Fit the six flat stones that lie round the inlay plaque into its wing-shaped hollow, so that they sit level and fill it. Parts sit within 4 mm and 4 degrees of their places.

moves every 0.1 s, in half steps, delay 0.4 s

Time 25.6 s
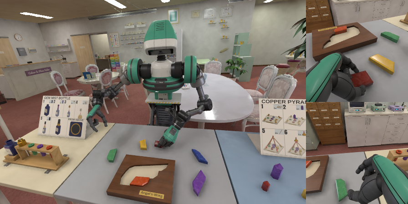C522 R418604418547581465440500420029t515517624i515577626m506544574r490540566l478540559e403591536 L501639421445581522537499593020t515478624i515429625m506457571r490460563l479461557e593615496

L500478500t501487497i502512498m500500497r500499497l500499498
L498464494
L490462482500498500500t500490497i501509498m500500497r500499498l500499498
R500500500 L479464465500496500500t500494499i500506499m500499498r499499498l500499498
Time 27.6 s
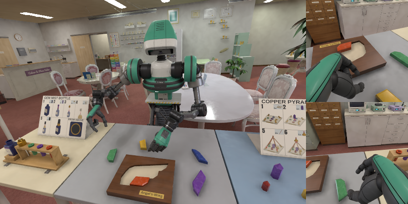C522 R418604417547581465440500420029t515517624i515577626m506544574r490540566l478540559e403591536 L488629400444581518529499596009t515471624i515436625m506457574r490460566l479461559e576615476

L537506560500510500500
L540508563500510500500
L540512563500510500500
L533514555501510502500
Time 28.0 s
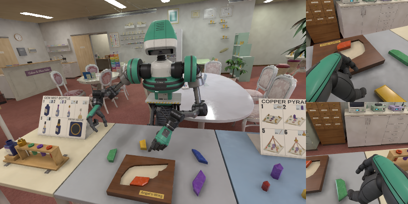C522 R418604417547581465440500420029t515517624i515577626m506544574r490540566l478540559e403591536 L490629404444581519531500595032t515485624i515420625m506457574r490460566l479461559e579616479

L525512541
L516508525502504499500
L505506511
L501504504500502500500
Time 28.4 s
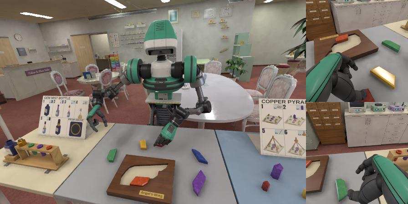C522 R418604418547581465440500420029t515517624i515577626m506544574r490540566l478540559e403591536 L498631417445581522537500593035t515488624i515419625m506457574r490460566l479461559e590615489

L500502500
hold
hold
hold
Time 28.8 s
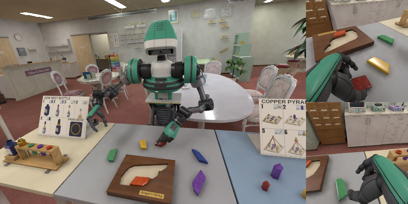C522 R418604418547581465440500420029t515517624i515577626m506544574r490540566l478540559e403591536 L502633423446581524540500592035t515488624i515419625m506457574r490460566l479461559e595614494

L500506500
L499512502t500498500i499502500
L499516502t500494500i500504500
L500518500t500497500i500502500
L502518499i500502500
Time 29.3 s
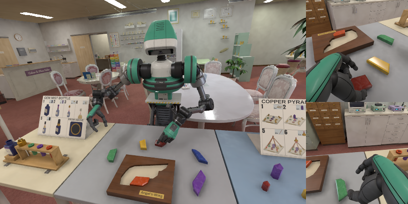C522 R418604418547581465440500420029t515517624i515577626m506544574r490540566l478540559e403591536 L502633423446581524541500591035t515488624i515419625m506457574r490460566l479461559e595614494

L500516500t500495500i500506500m500500499r500500499l500500499
L500514500t500496500i500505500m499500500r500500501l500500501
L500510500t500491500i500509500m500500501
Lt500497500i500505500m500500501r500500501l500500501
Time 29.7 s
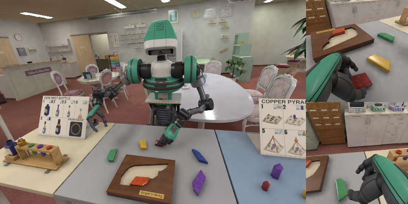C522 R418604418547581465440500420029t515517624i515577626m506544574r490540566l478540559e403591536 L502636423446581524541500591030t515484624i515422625m506457574r490460566l479461559e595614495

Lt500501500i500502500
Lt500497499i500504499m500500499r500500499l500500499
Lt501491498i501509498m500500497r500500497l501500497
Lt501487498i502513497
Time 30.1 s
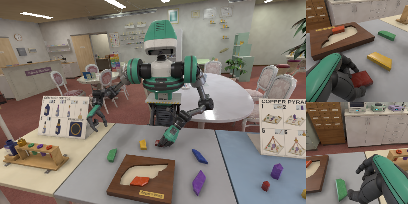C522 R418604418547581465440500420029t515517624i515577626m506544574r490540566l478540559e403591536 L502639423446580524541500591021t515479624i515428626m506457574r490460566l479461560e595614496

Lm500500497r500500497
Lt501488498i502513497m500500497r500500497l501500497
L500496500m500500497
L500490500m500500497r500500497
L499476498m500500497r500500497l500500498
L499464496
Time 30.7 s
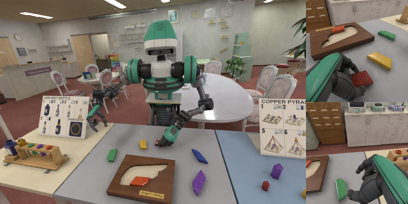C522 R418604418547581465440500420029t515517624i515577626m506544574r490540566l478540559e403591536 L502639423446581524541500591020t515478624i516429625m506457571r490460563l479461557e595614496

L490460482500498500500m500500497r500499497l500500498
L479464465500496500500
L464474442500492500500
L452484424500490500500m500499498r499499499l500499499
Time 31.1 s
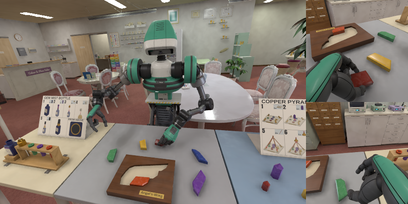C522 R418604418547581465440500420029t515517624i515577626m506544574r490540566l478540559e403591536 L502638423446581524541500591020t515478624i516429625m506457568r490460561l479461555e595614495

L446490416500490500500
L445492412500490500500
L445492412500488500500i501512498m500499499r500499499l500499499e441486428
L446490412498488501500e454474422
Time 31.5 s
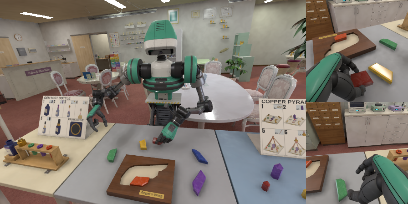C522 R418604418546581465440500420029t515517624i515577626m506544574r490540566l478540559e403591536 L497630416445581522538500593020t515478624i516429625m506457565r490459557l479461552e589615488

L446490412498488501500e468462414
L446492412498488501500e473450408
L448494411500486500500e473442410
L448492411500486500500e463436417
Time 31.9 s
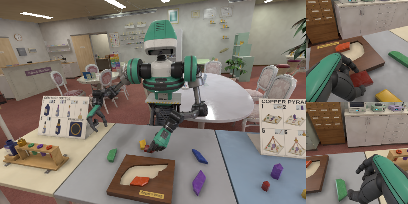C522 R418604418546581465440500420029t515517624i515577626m506544574r490540566l478540559e403591536 L486629398444580519531499595021t515478624i516429625m506455563r490458557l478459552e575614473

L451494412498488501500e445442435
L453498418498488501500e430448454
L462502436498490499500
L472502456
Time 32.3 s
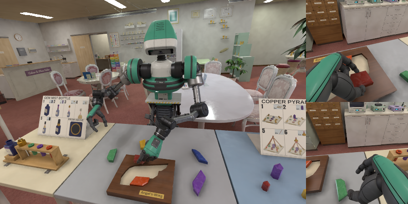C522 R418604417546581465440500420029t515517624i515577626m506544574r490540566l478540559e403591536 L474627379443580515524499597021t515478624i516429626m506455562r490458556l478459551e569604454

L487502477498496501500
L497502490
hold
Lt503488498r500499499l500499500
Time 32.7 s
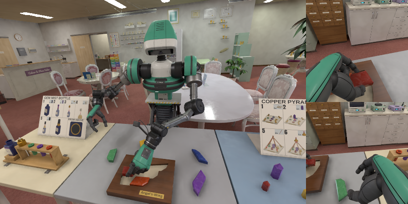C522 R418604417546581465440500420029t515517624i515577626m506544574r490540566l478540559e403591536 L465627364442581511517499599021t515478624i516429626m506455562r490458556l478459551e556593443

hold
hold
L498504501502498499500
L497510503502496499500
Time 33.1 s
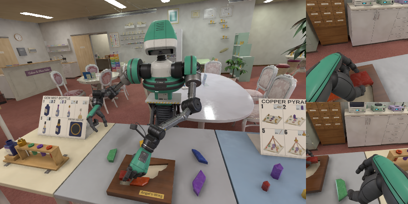C522 R418604418546581465440500420029t515517624i515577626m506544574r490540566l478540559e403591536 L462627359442581509515500599021t515478624i516429626m506455562r490458556l478459551e552590442

L497514503
L498518501t500488497
L500518500
L502516499
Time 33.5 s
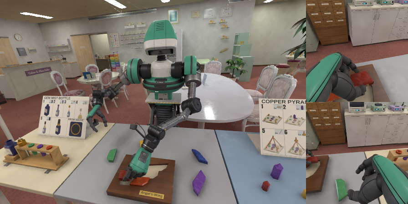C522 R418604418547581465440500420029t515517624i515577626m506544574r490540566l478540559e403591536 L462628359442581509514499599021t517478624i516429626m506455562r490457556l478458551e552590442

L502512499
L499508498
L499504496
L499500496t501491499i501510498
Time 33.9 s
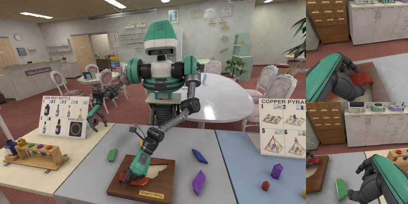C522 R418604418547581465440500420029t515517624i515577626m506544574r490540566l478540559e403591536 L461632359442581509513499599021t516478624i516429626m506455562r490457556l478458551e551591442

Lt500497500i500503500
L499500498t500501500i500499500
Lt500501500i500498500
Lt500501500i500498500
